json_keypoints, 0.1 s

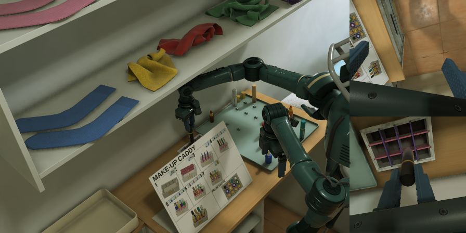R 503 -523 171, -1 0 -100, 87 49 -1, 20. L 351 -33 330, 0 0 -100, 0 100 0, 110. Base. Camera 856 904 1362, -16 -78 -61, -95 28 -12
{"right": {"points": [503.7, -523.0, 291.4, 485.0, -532.6, 171.5, 520.3, -512.9, 171.3]}, "left": {"points": [351.1, -32.6, 450.3, 351.2, 32.5, 330.3, 351.2, -97.5, 330.2]}, "base": [0.0, 0.0, 0.000]}

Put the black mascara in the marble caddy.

{"right": {"points": [536.9, -521.5, 279.3, 527.9, -526.9, 159.4, 545.3, -517.1, 159.3]}, "left": {"points": [351.2, -32.5, 450.4, 351.2, 32.5, 330.4, 351.2, -97.5, 330.4]}}
